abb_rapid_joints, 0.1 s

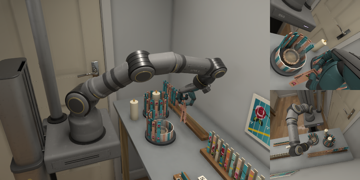R joints 33 52 41 62 -3 99 -129, 490 -27 162, 0 0 -100, -66 75 0, 1, tips 15 29 90, 15 48 92, 6 37 53. Torso joints 586. Base. Camera 37 -752 634, 27 86 -43, 95 -31 -2
MoveAbsJ [32.8,52.5,41.1,61.8,-3.3,99.2,-128.6], vmax, fine, tool0;
g_MoveTo 0.5;
Set_thumb [15.1,29.4,89.9];
Set_index [15.3,47.7,91.7];
Set_middle [5.6,37.3,53.1];
Set_torso [585.8];
Set_base [0.0,0.0,0.0];

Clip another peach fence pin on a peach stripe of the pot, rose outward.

MoveAbsJ [29.0,51.8,43.2,65.1,-13.2,105.8,-146.0], vmax, fine, tool0;
g_MoveTo 0.0;
Set_thumb [16.3,42.5,82.6];
Set_index [18.3,35.2,83.3];
Set_middle [5.6,37.4,53.1];
Set_base [-0.2,0.0,0.0];
